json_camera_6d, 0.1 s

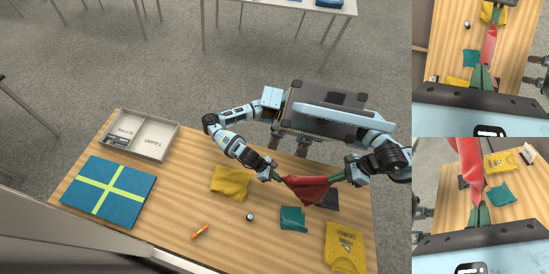R 352 203 974, 77 55 32, -33 77 -55, 2. L 504 169 811, -42 50 76, 32 -70 64, 2. Base. Camera 1136, -2 -54 -84
{"right": {"position": [0.352, 0.203, 0.974], "rotation": [0.545, -0.317, -0.776, -0.329, 0.770, -0.546], "gripper": 0.002}, "left": {"position": [0.504, 0.169, 0.811], "rotation": [-0.850, -0.509, -0.136, 0.319, -0.703, 0.636], "gripper": 0.002}, "base": [0.000, 0.000, 0.000]}

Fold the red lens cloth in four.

{"right": {"position": [0.342, 0.192, 0.963], "rotation": [0.607, -0.279, -0.744, -0.326, 0.767, -0.553], "gripper": 0.000}, "left": {"position": [0.517, 0.177, 0.818], "rotation": [-0.822, -0.537, -0.190, 0.322, -0.713, 0.623], "gripper": 0.000}, "base": [0.000, 0.000, 0.000]}
